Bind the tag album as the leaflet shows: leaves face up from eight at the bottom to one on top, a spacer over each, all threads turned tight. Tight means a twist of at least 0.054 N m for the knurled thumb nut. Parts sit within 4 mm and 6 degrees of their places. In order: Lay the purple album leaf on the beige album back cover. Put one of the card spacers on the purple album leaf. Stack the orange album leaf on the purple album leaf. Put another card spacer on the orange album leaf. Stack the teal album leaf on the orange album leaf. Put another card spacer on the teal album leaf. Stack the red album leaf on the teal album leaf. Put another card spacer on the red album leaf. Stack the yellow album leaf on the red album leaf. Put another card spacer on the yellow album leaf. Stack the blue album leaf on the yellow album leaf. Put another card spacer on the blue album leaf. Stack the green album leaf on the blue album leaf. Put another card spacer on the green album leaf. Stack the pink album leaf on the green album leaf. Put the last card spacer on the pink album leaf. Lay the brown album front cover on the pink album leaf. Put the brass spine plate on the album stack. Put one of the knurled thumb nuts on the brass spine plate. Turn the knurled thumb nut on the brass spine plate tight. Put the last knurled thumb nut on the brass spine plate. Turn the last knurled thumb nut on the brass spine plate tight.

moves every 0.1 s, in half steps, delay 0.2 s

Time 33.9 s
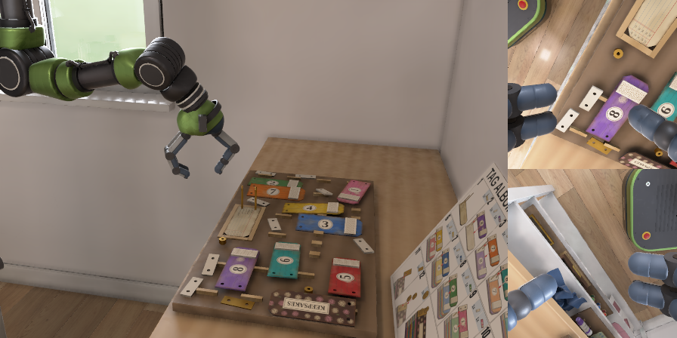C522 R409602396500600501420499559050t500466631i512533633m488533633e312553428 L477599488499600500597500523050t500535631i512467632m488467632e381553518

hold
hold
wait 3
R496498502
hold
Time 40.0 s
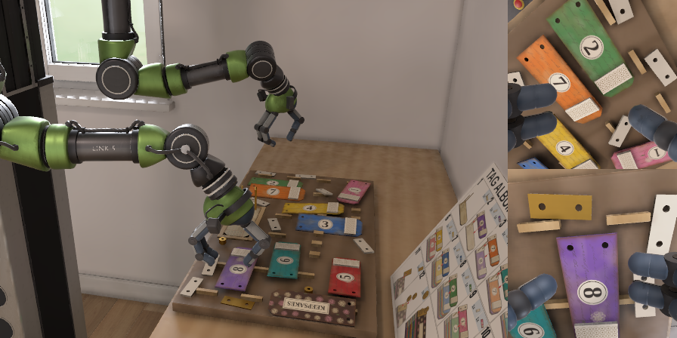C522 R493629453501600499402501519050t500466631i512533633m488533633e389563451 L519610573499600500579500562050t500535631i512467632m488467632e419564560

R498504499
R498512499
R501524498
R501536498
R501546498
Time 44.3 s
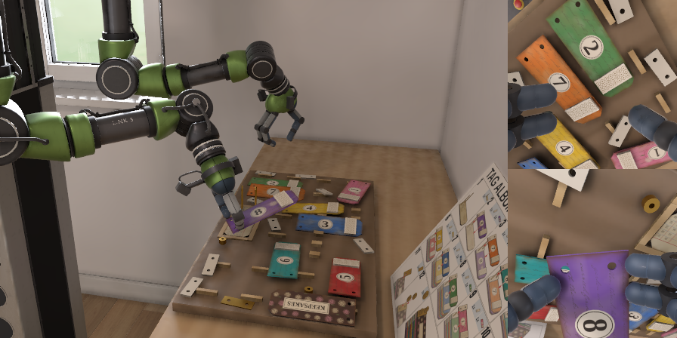C522 R495621480531594512475496597045t500469629i512531631m488531631e398564449 L519610573499600500579500562050t500535631i512467632m488467632e419564560

R504498588549596519500
R504498588550596521500
R504498588549594523500
R504498588548594525500
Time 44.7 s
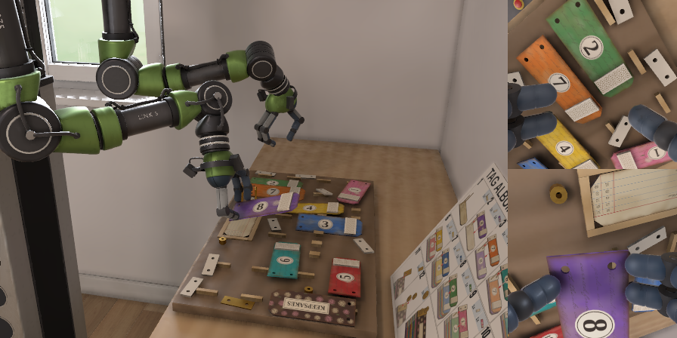C522 R496621494535592519526472592045t500469629i512531631m488531631e408564455 L519610573499600500579500562050t500535631i512467632m488467632e419564560

R504498588548594529500
R504498588546594533500
R506498589538594540500
R506498587528594546500
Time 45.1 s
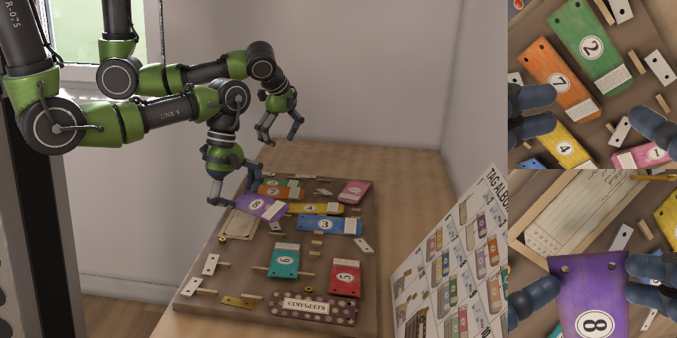C522 R497621508535591524570458558045t500469629i512531631m488531631e416563460 L519610573499600500579500562050t500535631i512467632m488467632e419564560

R507496582512588554500
R507498573499580558500
R506504557486560556500
R505510539479542550500
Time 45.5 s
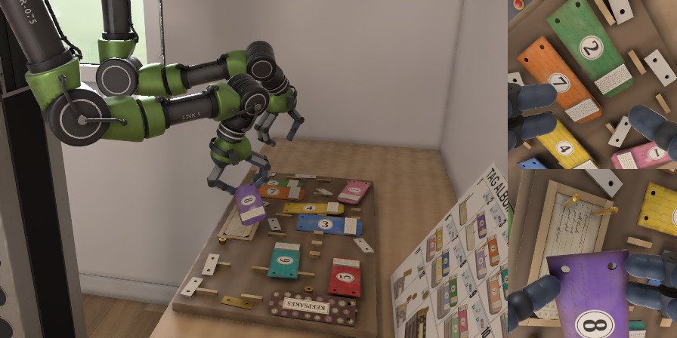C522 R498621521526594523595471510045t500469629i512531631m488531631e426561466 L519610573499600500579500562050t500535631i512467632m488467632e419564560

R502510522481522535500
hold
R496500503495504509500
hold
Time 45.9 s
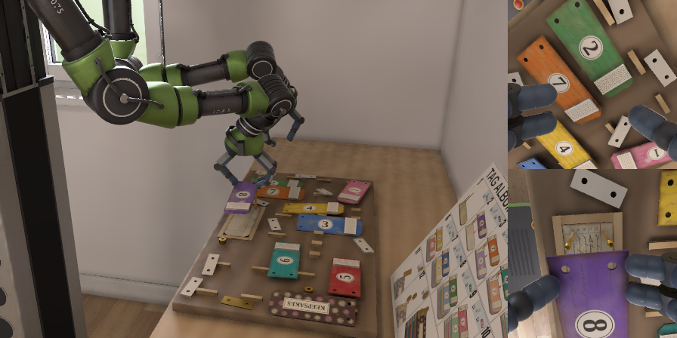C522 R499623529504599510599497484045t500469629i512531631m488531631e441553475 L519610573499600500579501562050t500535631i512467632m488467632e419564560

hold
hold
hold
R501500503498500499500
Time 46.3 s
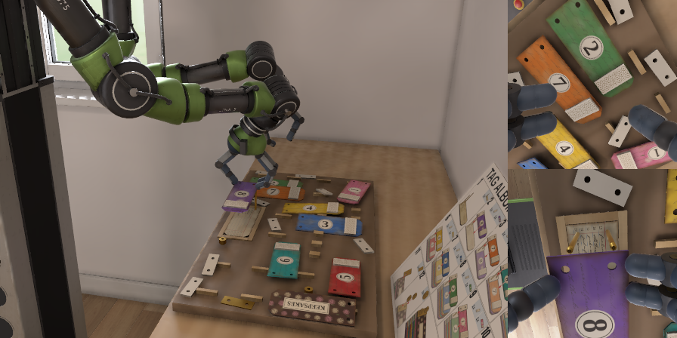C522 R498623529501600508598501482045t500469629i512531631m488531631e443552477 L519610573499600500579500562050t500535631i512467632m488467632e419564560

R501502507497500501500
R503502511495500502500
R503504511494500503500t500515494i500487495m500487495
R503504508
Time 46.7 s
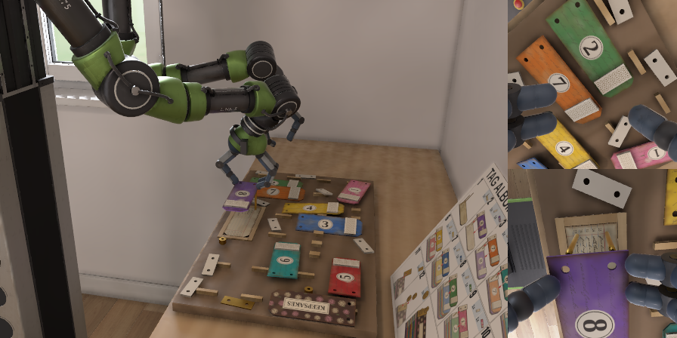C522 R499623530500600507598501482045t500469629i512531631m488531631e444551477 L519610573499600500579501562050t500535631i512467632m488467632e419564560

R501506507
R500508504
R499510502
R498512499
